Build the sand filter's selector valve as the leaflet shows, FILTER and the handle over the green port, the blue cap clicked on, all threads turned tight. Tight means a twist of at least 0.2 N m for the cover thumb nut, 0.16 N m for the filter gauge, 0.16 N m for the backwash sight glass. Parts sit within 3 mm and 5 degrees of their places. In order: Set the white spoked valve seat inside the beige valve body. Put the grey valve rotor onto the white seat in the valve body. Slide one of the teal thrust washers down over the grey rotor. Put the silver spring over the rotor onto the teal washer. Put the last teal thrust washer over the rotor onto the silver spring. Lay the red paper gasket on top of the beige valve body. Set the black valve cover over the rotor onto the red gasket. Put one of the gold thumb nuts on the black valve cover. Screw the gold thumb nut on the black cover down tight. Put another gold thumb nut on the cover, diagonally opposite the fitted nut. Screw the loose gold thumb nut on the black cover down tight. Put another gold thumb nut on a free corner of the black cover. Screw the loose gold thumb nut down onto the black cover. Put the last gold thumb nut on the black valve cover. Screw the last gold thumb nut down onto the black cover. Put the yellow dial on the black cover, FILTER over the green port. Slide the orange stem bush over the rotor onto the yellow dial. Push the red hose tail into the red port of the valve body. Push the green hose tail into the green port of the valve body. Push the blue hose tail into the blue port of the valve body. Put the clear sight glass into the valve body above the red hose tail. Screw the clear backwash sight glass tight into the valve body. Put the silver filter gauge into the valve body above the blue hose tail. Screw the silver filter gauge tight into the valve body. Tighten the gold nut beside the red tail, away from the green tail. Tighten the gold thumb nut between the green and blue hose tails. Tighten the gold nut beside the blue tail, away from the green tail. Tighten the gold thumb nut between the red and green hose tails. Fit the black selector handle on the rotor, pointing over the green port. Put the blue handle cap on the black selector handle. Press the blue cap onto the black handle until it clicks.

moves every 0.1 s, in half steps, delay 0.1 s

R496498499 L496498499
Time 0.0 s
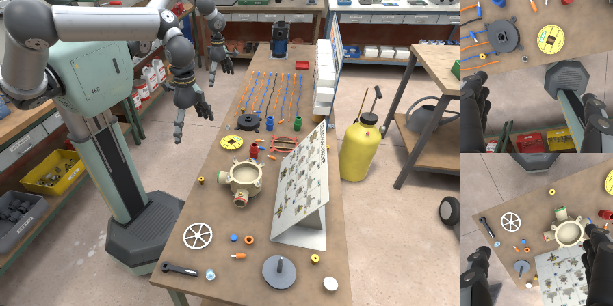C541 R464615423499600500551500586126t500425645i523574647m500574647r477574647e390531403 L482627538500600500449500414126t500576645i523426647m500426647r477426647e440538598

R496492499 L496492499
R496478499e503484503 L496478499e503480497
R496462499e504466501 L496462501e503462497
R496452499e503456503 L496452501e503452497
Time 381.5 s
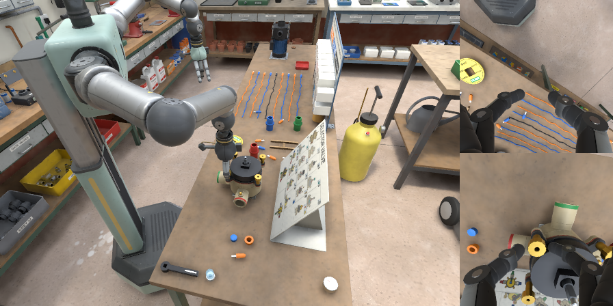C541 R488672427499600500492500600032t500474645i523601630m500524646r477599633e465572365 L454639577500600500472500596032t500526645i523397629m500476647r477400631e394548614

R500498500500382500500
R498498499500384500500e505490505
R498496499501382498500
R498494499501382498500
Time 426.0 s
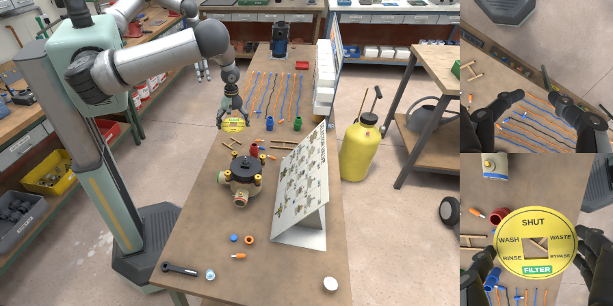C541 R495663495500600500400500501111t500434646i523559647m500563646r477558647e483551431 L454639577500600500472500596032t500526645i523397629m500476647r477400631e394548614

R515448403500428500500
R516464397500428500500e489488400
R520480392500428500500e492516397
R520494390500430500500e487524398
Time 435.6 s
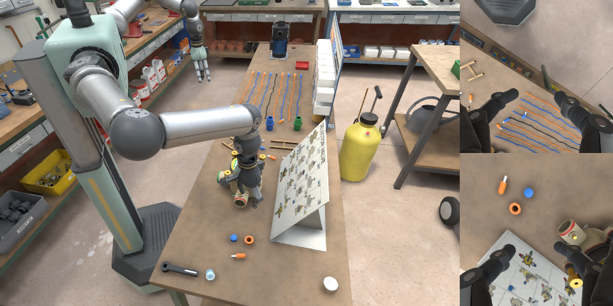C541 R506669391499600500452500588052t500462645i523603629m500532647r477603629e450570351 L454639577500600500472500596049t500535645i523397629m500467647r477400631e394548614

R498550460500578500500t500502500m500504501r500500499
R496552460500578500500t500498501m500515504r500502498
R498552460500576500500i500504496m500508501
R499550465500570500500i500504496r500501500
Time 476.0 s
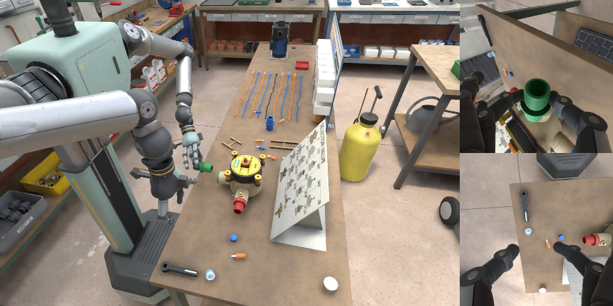C541 R455640360500600500523500597047t500467645i523603629m500531646r477600631e397548320 L456689454526562426519572567027t500523644i523423645m500479646r477421645e436612577

L510530492
L509516498500500500500
hold
hold
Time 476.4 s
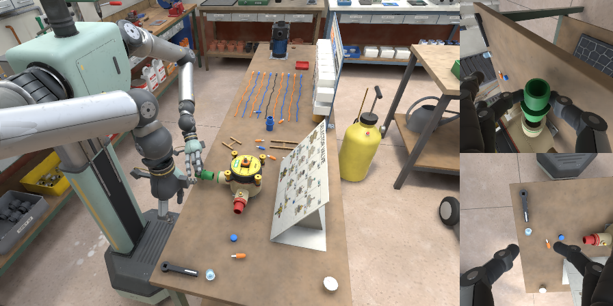C541 R455640360500600500523500597047t500467645i523603629m500531646r477600631e397548320 L458696452524561425515574565027t500523644i523423645m500479646r477421645e437616574

hold
L514496495499500498500t500472488i500499500m500540478
L527496491499498496500t500469485m500544474
L525498492t500468485m500545473r500501500
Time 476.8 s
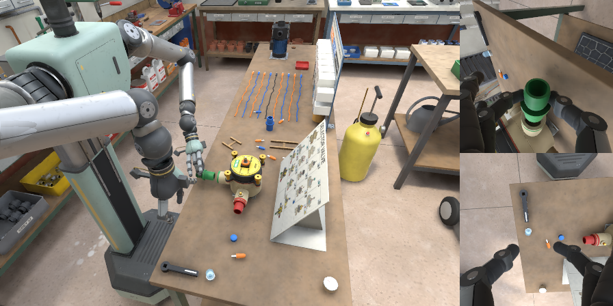C541 R455640360500600500523500597047t500467645i523603629m500531646r477600631e397548320 L460696451525561425515574565026t500523644i523422645m500479646r477421645e437616574

L516498496m500545472
L509498498i500501501r500501500
L507498498
L507498498
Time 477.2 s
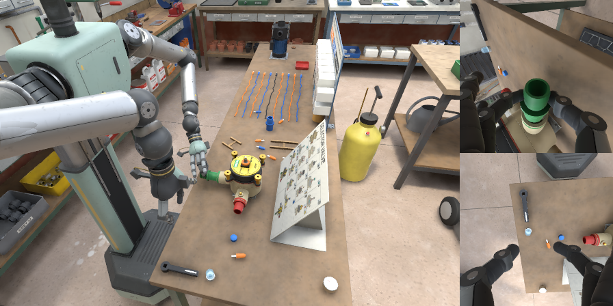C541 R455640360500600500523500597047t500467645i523603629m500531646r477600631e397548320 L463696450526561425516574565026t500523644i523422645m500479646r477422645e439617572

L509496498
hold
L501498498
hold
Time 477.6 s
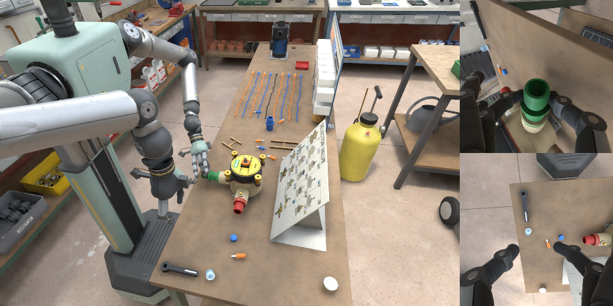C541 R455640360500600500523500597047t500467645i523603629m500531646r477600631e397548320 L465696450526561425515574565026t500523644i523422645m500479646r477422645e439617572

hold
L507498498
L517498496
L522498493
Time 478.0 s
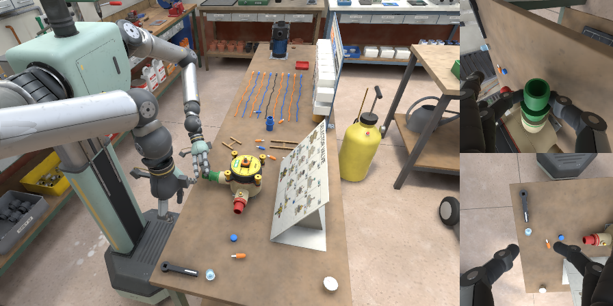C541 R455640360500600500523500597047t500467645i523603629m500531646r477600631e397548320 L466696450526561425515574565026t500523644i523422645m500479646r477422645e440617571

L520498493
L520496493
L520496493
L518496494
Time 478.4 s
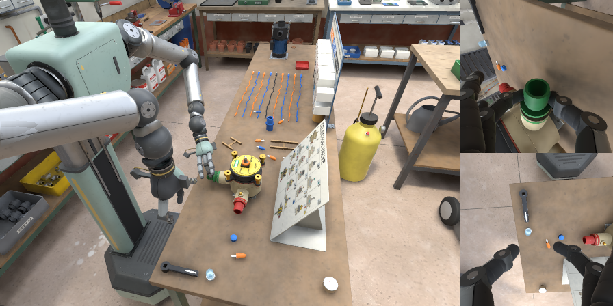C541 R455640360500600500523500597047t500467645i523603629m500531646r477600631e397548320 L471696448526561425515574565026t500523644i523422646m500479646r477422645e441617570

L514496495
L507496496
hold
hold
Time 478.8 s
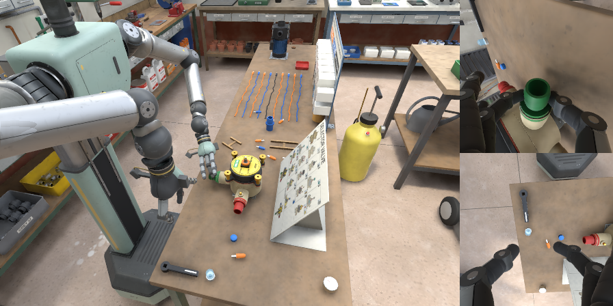C541 R455639360500600500523500597047t500467645i523603629m500531646r477600631e397548320 L473696448526561425515574565026t500523644i523422646m500479646r477422645e442617569

hold
L507496496
L509496496
hold
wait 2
